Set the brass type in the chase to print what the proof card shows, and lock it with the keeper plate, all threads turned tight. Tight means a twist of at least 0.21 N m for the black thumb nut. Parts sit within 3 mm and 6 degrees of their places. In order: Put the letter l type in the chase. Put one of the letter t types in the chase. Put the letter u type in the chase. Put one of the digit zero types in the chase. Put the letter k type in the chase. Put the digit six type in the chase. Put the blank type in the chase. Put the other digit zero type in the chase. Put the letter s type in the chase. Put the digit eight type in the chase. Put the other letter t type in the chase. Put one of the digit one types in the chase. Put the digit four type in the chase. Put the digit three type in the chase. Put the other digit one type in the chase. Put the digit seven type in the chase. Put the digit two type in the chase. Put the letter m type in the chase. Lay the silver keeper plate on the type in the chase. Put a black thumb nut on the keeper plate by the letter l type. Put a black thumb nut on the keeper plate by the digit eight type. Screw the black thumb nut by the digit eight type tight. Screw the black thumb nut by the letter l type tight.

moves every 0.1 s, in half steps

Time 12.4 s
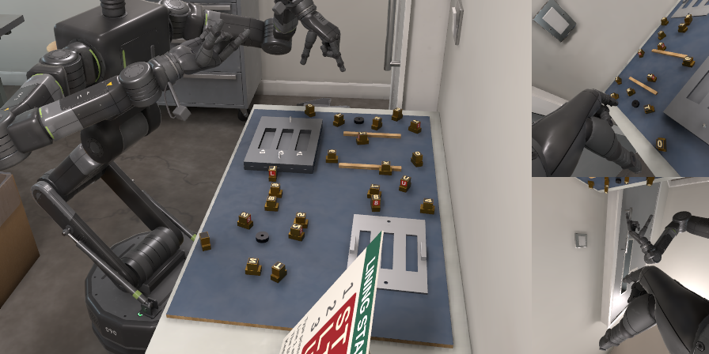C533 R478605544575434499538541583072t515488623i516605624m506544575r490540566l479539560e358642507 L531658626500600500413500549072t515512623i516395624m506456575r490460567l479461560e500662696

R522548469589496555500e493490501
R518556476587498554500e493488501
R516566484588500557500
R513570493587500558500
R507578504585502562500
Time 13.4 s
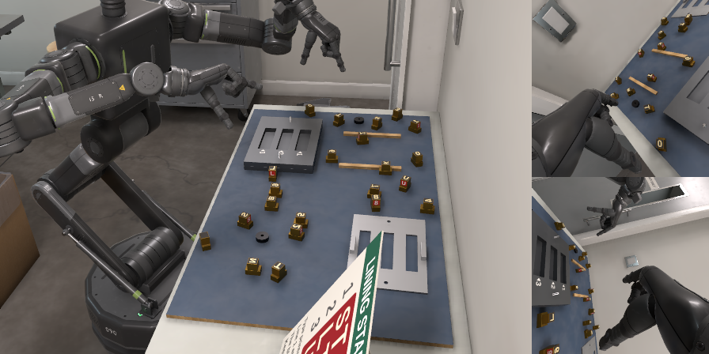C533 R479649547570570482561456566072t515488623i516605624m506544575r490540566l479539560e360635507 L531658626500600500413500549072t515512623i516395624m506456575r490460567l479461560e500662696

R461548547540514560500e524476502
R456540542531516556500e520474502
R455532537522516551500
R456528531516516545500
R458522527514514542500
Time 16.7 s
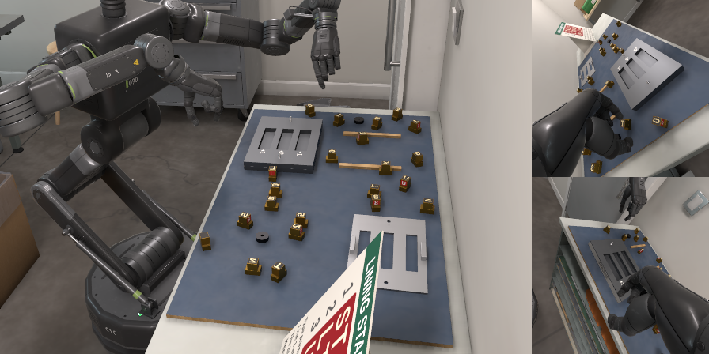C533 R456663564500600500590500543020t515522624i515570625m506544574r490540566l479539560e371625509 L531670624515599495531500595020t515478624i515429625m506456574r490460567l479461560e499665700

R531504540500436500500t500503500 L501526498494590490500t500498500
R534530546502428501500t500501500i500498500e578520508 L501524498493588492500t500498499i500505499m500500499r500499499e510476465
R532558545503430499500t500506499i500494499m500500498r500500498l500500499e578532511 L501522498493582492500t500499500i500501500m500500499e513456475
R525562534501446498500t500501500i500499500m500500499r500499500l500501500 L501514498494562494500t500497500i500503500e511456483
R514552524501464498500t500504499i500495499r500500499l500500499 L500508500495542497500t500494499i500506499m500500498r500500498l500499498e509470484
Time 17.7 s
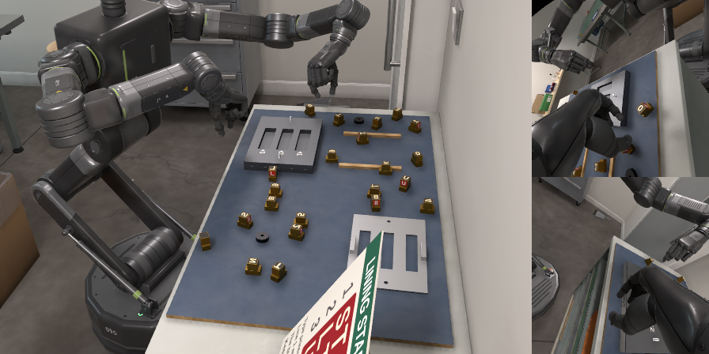C533 R466677575500600501545499589015t515526624i515568625m506544574r490540566l478539560e392633511 L532677622511596476591500541016t515475625i515431625m506457574r490460566l478461559e502657692

hold
R498500499
R499498497 L497496501
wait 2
R497498501
hold
B501497502
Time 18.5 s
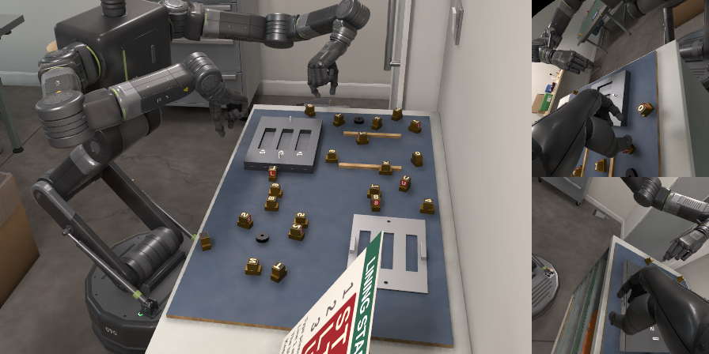C533 R466677575500600501545499589015t515526624i515568625m506544574r490540566l478539560e392634511 L532677622511596476591500541016t515475625i515431625m506457574r490460566l478461559e502657692

B506490508
B513479518
R499502493500500500500 B519468527
B525459534
B529453540
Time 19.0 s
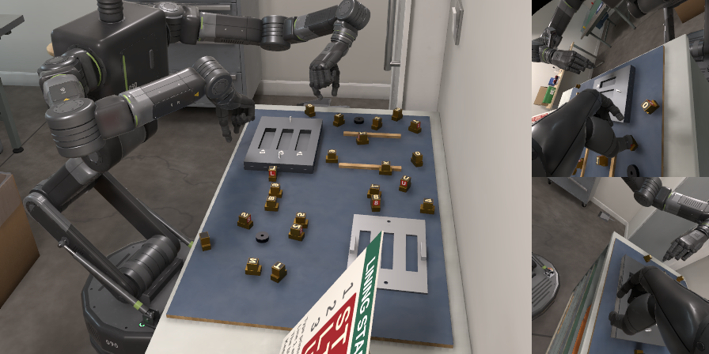C533 R471677567500600500539500592015t515526624i515568625m506544574r490540566l478539560e402634497 L533677618513596477588500548016t515475625i515431625m506457574r490460566l478461559e499657685

B532448544
B534446547
B534446546
B532448544
B529453540
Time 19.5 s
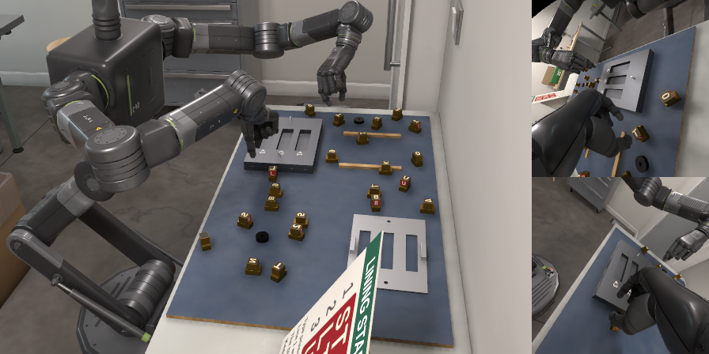C533 R484677550500600501524499597015t515526624i515568625m506544574r490540566l478539560e429634469 L538677610516596479579500561016t515475625i515431625m506457574r490460566l478461559e492657670

B525460535
B519469527
L496498507500500500500 B513478518
B506489509
hold
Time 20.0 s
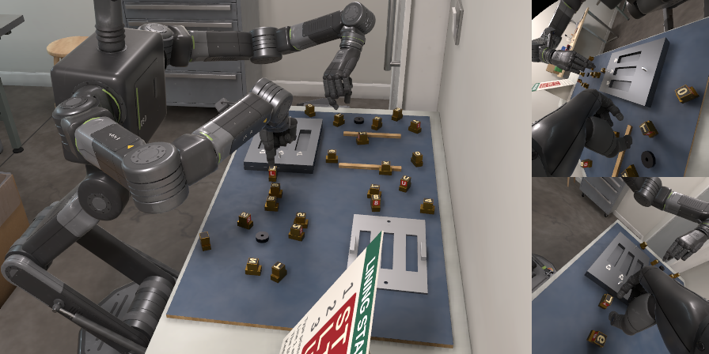C533 R495677539500600501514499599015t515526624i515568625m506544574r490540566l478539560e446633456 L541677605518597481573500569016t515475625i515431625m506457574r490460566l478461559e490657662

R495496504
L498498504
hold
hold
hold
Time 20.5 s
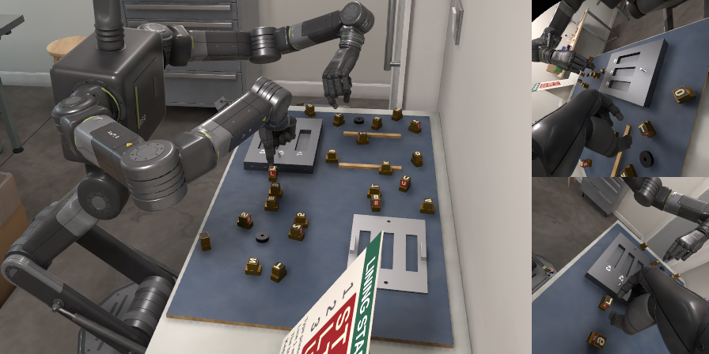C533 R494677540500600500514500599015t515526624i515568625m506544574r490540566l478539560e445634456 L541677606518597481573500569016t515475625i515431625m506457574r490460566l478461559e490657662

hold
hold
hold
hold
R501498507 L499498506
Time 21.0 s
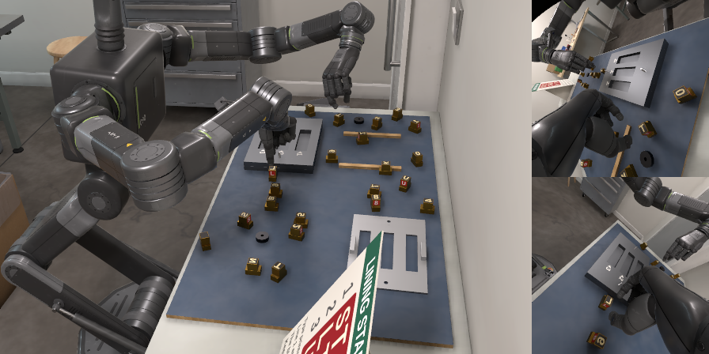C533 R494677540500600501514500599015t515526624i515568625m506544574r490540566l478539560e445634456 L541677606518597481573500569016t515475625i515431625m506457574r490460566l478461559e490657662

R501502514500498500500 L499502511500502500500
R501520519500496500500 L499520515
R502536517 L497536514
R501528510498498499500 L498528508
R498510504 L499508502
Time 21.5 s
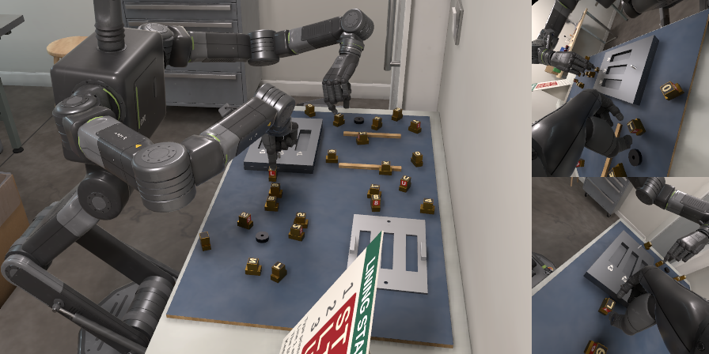C533 R495683544500600500511500599015t515526624i515568625m506544574r490540566l478539560e449636458 L541683609518597481573500568016t515475625i515431625m506457574r490460566l478461559e489659664

L497498501
hold
hold
hold
R500508504
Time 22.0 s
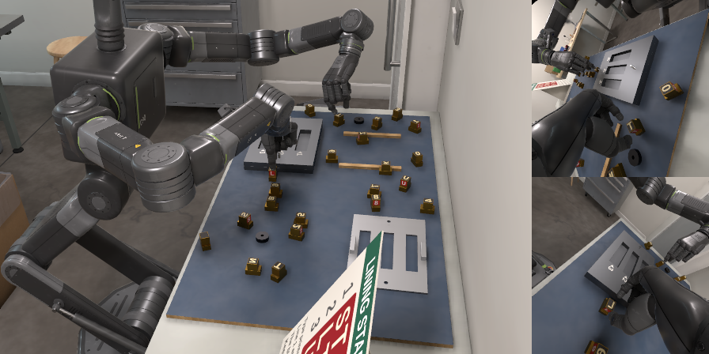C533 R495683544500600500511500599015t515526624i515568625m506544574r490540566l478539560e449636458 L541683609518597481573500568016t515475625i515431625m506457574r490460566l478461559e489659664

R501520507502502501500
R499526506 L498498499
R499526502
R497520501
R498512499t500502501i499500501
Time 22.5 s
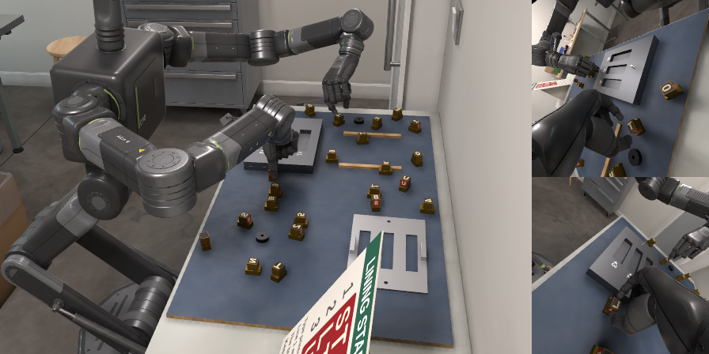C533 R495689545500600501512499599014t515526624i516565624m506544574r490540566l478539560e449639459 L541683609518597481573500568016t515475625i515431625m506457574r490460566l478461559e489659664

Rt500504500i499499501
R497502501i500499501
Rt500505500i500497501
Rt499500500i500496500
Rt500499500i500495500
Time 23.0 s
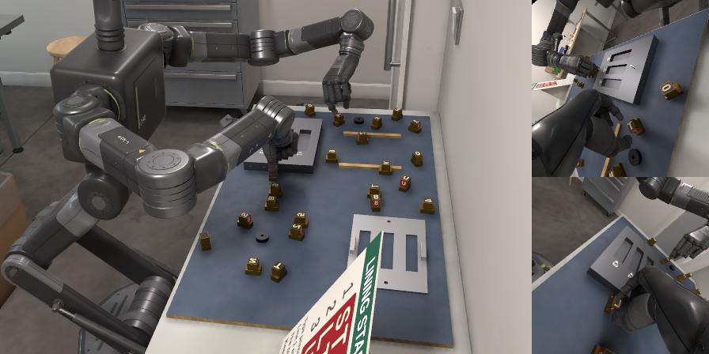C533 R495690545500600501512500599009t515529625i515562626m506544574r490540566l478539560e449640458 L541683609518597481573500568016t515475625i515431625m506457574r490460566l478461559e489659664

Rt500502499i500498499
Rt501507498i501494498m500500499r500500499l500500499
Rt501511498i502490497m500500497r500500497l501500497
Rt501513497i502488496
Rm500500497r500500497
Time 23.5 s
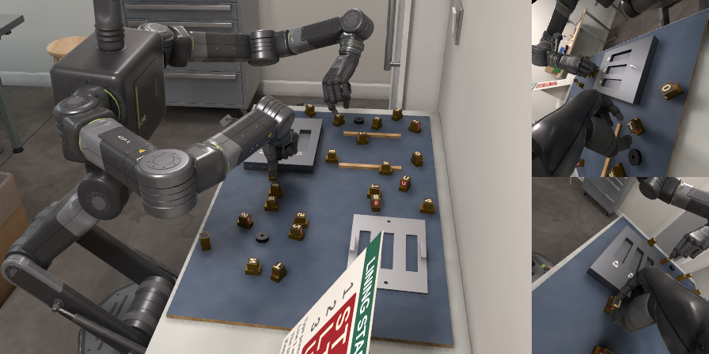C533 R495690545500600500512500599007t515530624i516560625m506544572r490540564l479539558e449640458 L541683609518597481573500568016t515475625i515431625m506457574r490460566l478461559e489659664

Rm500500497r500500497l501500497
Rm500500497
Rm500500497r500500497
Rm500500497r500500497l500500498
hold
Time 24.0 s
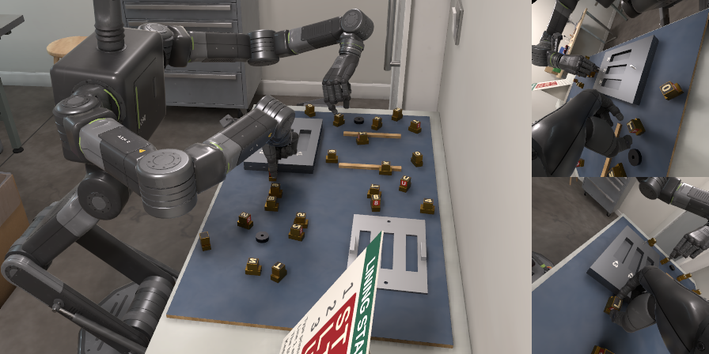C533 R495690545500600500512500599007t515530624i516560625m506544567r490540560l479539554e449640458 L541683609518597481573500568016t515475625i515431625m506457574r490460566l478461559e489659664

Rm500500497r500501497l500500498
hold
R498486499m500500497l500501499
R498472499e498480499
R498454499m500501498r499501499l500501499
R497444501
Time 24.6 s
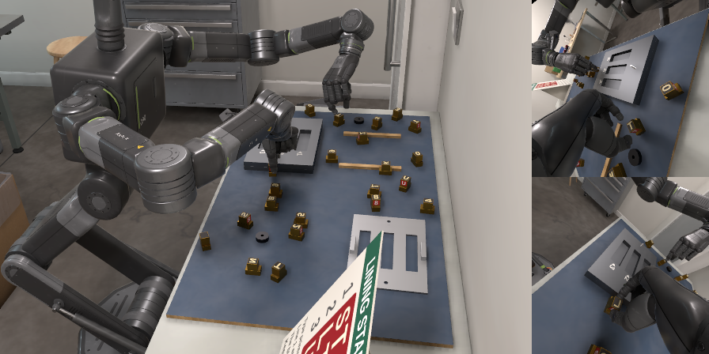C533 R495685545500600501512499599007t515530624i516560625m507544563r490541557l479540552e449636458 L541683609518597481573500568016t515475625i515431625m506457574r490460566l478461559e489659664

R499446506498512499500
R501454514496526498500r500502499l500501499
R504472527494546499500
R507488538492562498500
R509496541492572498500e521436537
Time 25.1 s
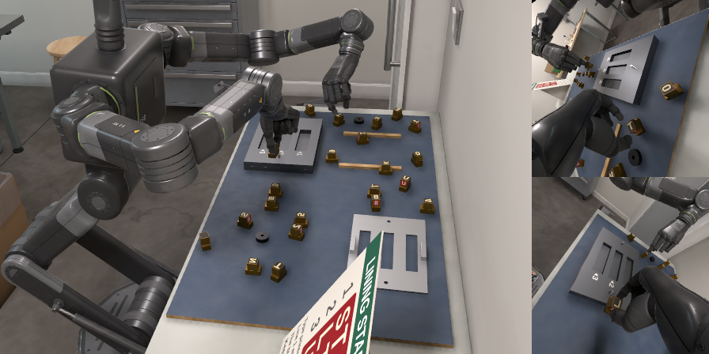C533 R497676550500600496542504591008t515530624i516560625m507545563r490543556l478541551e450626461 L541683609518597481573500568016t515475625i515431625m506457574r490460566l478461559e489659664

R510496544491576500500
R510496544491578500500
R509498546492582502500
R510498544492582502500e546454596
R511498542491582504500e542454607
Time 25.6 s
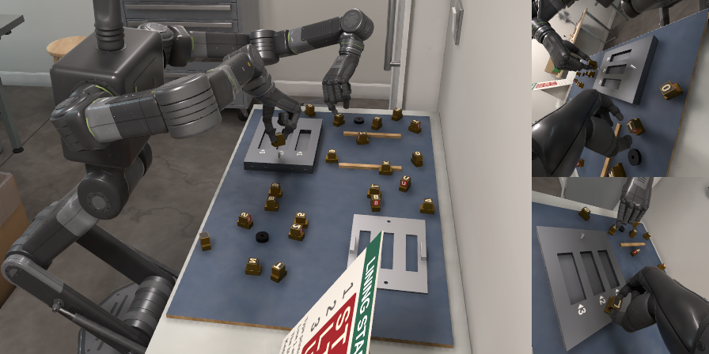C533 R500676561493599490591510540008t515530624i516560625m507545563r490543556l478541551e461611480 L541683609518597481573500568016t515475625i515431625m506457574r490460566l478461559e489659664

R511496542493578505500e535462608
R510496540494574506500
R507504529495556504500
R504510518498538504500
R501508507499520502500
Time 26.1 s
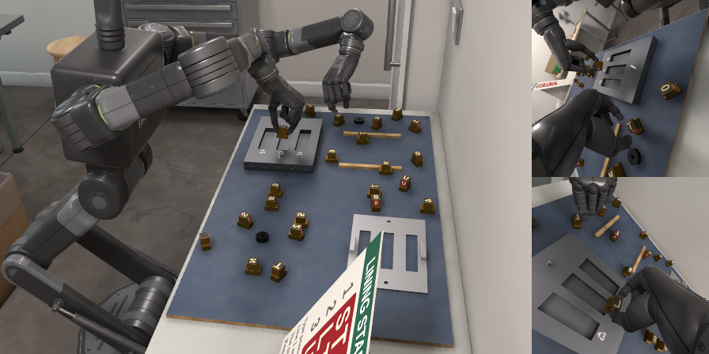C533 R502677571483598492597516484008t515530624i516560625m507545563r490543556l478541551e468607503 L541683610518597481573500568016t515475625i515431625m506457574r490460566l478461559e489659664

hold
hold
hold
hold
hold
R496500495502500501500 L494508494500502500500
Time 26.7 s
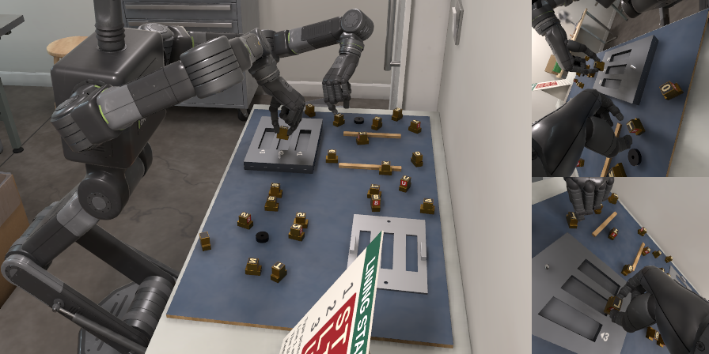C533 R502678571482598492597516481008t515530624i516560625m507545563r490543556l478541551e468607504 L541683609518597481573500568016t515475625i515431625m506457574r490460566l478461559e489659664

R493506492 L491518491500504500500
R495516493 L492526493
R497526496 L495526497
R498526499 L498518499
R498518499501500498500 L498508499t500496500i500501500
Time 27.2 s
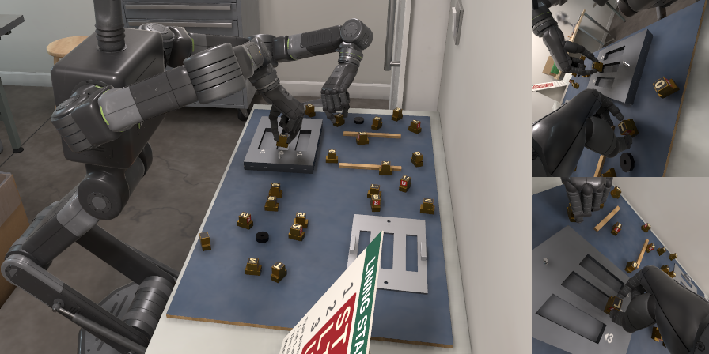C533 R502683570482598493597516481008t515530624i516560625m507545563r490543556l478541551e469610503 L541689609517597481574500567016t515475625i515431625m506457574r490460566l478461559e488663664

R499508497 L496502498t500494500i500504500
R500502496499500493500 L496500498t500494500
R497502496497500480500e497488510 Lt500495500i500504500
R489504499495500472500 Lt500500499i500504500
R490506497496500478500t501513496i501491497 Li500504500
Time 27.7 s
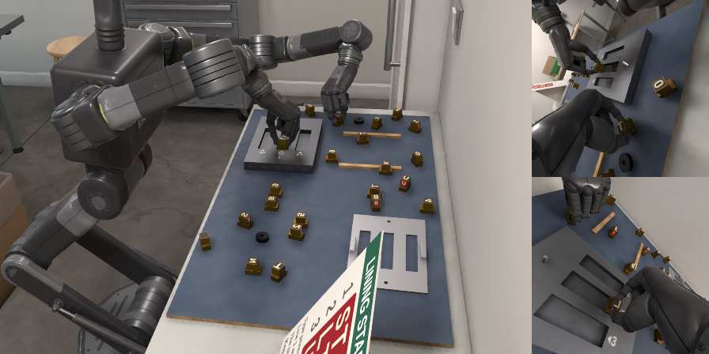C533 R502685570496599490598502481008t515529624i516560625m507545563r490543556l478541551e469608505 L540690609517597481574500567009t515470624i516436625m506457574r490460566l478461559e488663664

R493504496498500487500 Lt500502500i500504500
R495504493500502496500 Lt500499500i500501500
R495502493 Lt500495499i500504498m500500499r500500499l501500499
R495500493 Lt501490497i501508497m500500497r500500497l501500497
Lt501489497i501510497
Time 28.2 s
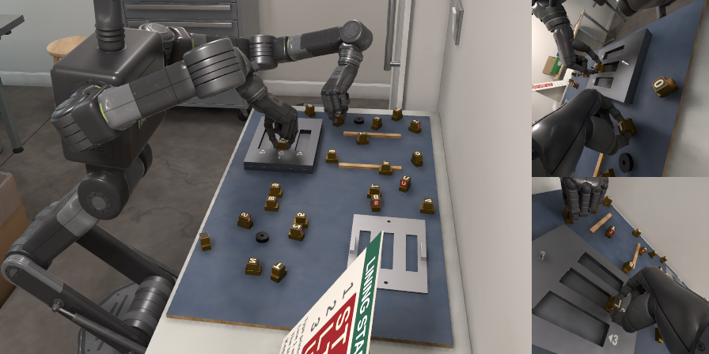C533 R501686569499600490598499480007t515530624i516560625m507545563r490543556l478541551e469608505 L540690608517597481574500567007t515469624i515438625m506456573r490460564l479461558e488663664

Lm500500497r500500497
Lm500500497r500500497l501500498
Lm500500497l501500498
Lm500500497r500500497l500500498
L496496498m500500497r500500497l500500498
R496496498
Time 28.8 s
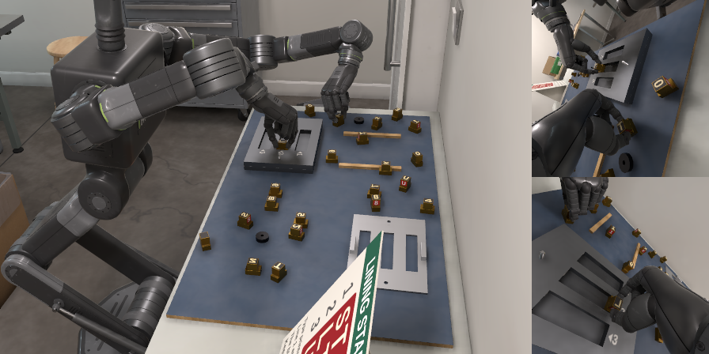C533 R501686569499600490598499480007t515530624i516560625m507545563r490543556l478541551e469608505 L540690608517597481574500567006t515469624i515439625m507456568r490460560l479461554e488663664

Lm500500497r500499497l500499498
hold
Lm500500497l500499498
hold
Rt501506499i501494499 L496490498m500499498r499499499l500499499
Rt500501500i500499500 L496478498
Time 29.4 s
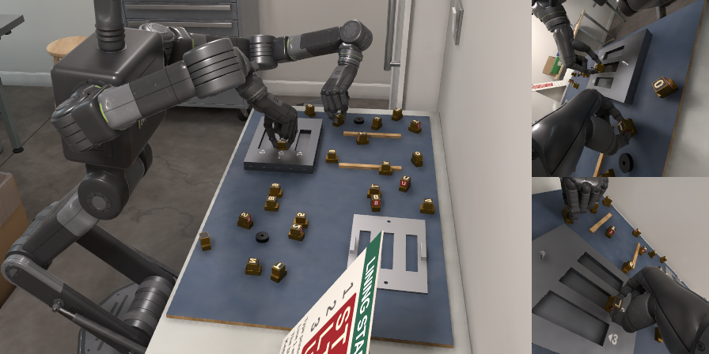C533 R501686569499600490598499480007t515530624i515561625m507545563r490543556l478541551e469608505 L540689608517597481574500567007t515469624i515439625m507456564r490459557l478459551e488663664

Rt500499500i500501500 L497462496
R496496498t500498500i500501500 L497448496r500498499e511468497
R496484498t500498500i500502500 L492446493502494501500e504462509
R496464498t500497500i500503500 L483458489502480501500e494476524
R508460493500494500500t500496500i499504500 L472476476504458500500e480500537
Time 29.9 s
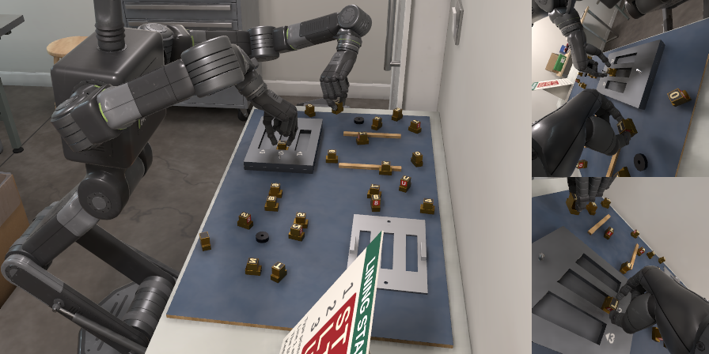C533 R501684569499600490598499480011t515528624i515563626m507545563r490543556l478541551e468606504 L539680608518597482572500569007t515469624i515439625m507455563r490457556l478459551e488657666

R525476484498486499500t500497500i499505500m500499505r500498504l500500503 L458488464506436501500e470512547
R550494466496474500500m500499504r500499504l500499503 L451494453508420502500e465512552
R578500449495462502500m500499508r500498507l501498506e490518440 L445498447507410504500
R599500435495452502500m500500505l500499503e486526429 L445498445506408506500
R608498431494446499500r500500504e487534432 L445496445505408507500
